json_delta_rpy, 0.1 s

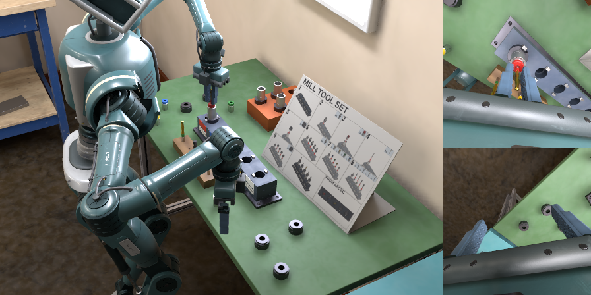R 261 -450 1029, 0 0 -100, 29 96 -1, 110. L 342 131 975, -1 1 -100, 68 -74 -1, 15. Base. Camera 35 -1441 2014, 17 77 -61, 98 -21 0

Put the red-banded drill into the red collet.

{"left": {"grip": 0.17}}
